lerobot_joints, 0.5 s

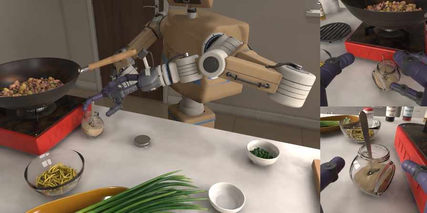R joints 62 -9 -82 81 13 -42 142, 496 219 73, 71 69 -14, 70 -72 0, 74, tips 0 -46 146, 0 45 146. L joints 143 89 -125 138 -31 -16 -162, 463 302 182, 86 -42 -27, -44 -90 0, 50, tips 0 34 146, 0 -33 146. Torso joints 410. Camera 617 1011 514, -35 -80 -48, -91 40 0
{"right_j1.pos": 61.6, "right_j2.pos": -8.7, "right_j3.pos": -82.3, "right_j4.pos": 81.5, "right_j5.pos": 13.5, "right_j6.pos": -42.4, "right_j7.pos": 142.4, "right_grip.pos": 59, "right_thumb_x.pos": 0.0, "right_thumb_y.pos": -45.8, "right_thumb_z.pos": 146.1, "right_index_x.pos": 0.0, "right_index_y.pos": 44.9, "right_index_z.pos": 146.5, "left_j1.pos": 143.2, "left_j2.pos": 89.4, "left_j3.pos": -124.6, "left_j4.pos": 137.6, "left_j5.pos": -31.1, "left_j6.pos": -16.4, "left_j7.pos": -162.3, "left_grip.pos": 40, "left_thumb_x.pos": 0.0, "left_thumb_y.pos": 33.7, "left_thumb_z.pos": 145.9, "left_index_x.pos": 0.0, "left_index_y.pos": -33.0, "left_index_z.pos": 146.4, "t1.pos": 409.7}

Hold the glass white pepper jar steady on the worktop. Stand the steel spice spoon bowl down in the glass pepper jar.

{"right_j1.pos": 61.3, "right_j2.pos": 1.7, "right_j3.pos": -88.2, "right_j4.pos": 105.1, "right_j5.pos": 24.1, "right_j6.pos": -55.1, "right_j7.pos": 136.2, "right_grip.pos": 59, "right_thumb_x.pos": 0.0, "right_thumb_y.pos": -46.0, "right_thumb_z.pos": 146.1, "right_index_x.pos": 0.0, "right_index_y.pos": 45.1, "right_index_z.pos": 146.4, "left_j1.pos": 142.9, "left_j2.pos": 89.5, "left_j3.pos": -124.8, "left_j4.pos": 137.6, "left_j5.pos": -30.7, "left_j6.pos": -16.5, "left_j7.pos": -162.7, "left_grip.pos": 40, "left_thumb_x.pos": 0.0, "left_thumb_y.pos": 33.8, "left_thumb_z.pos": 145.9, "left_index_x.pos": 0.0, "left_index_y.pos": -33.1, "left_index_z.pos": 146.4, "t1.pos": 411.1}
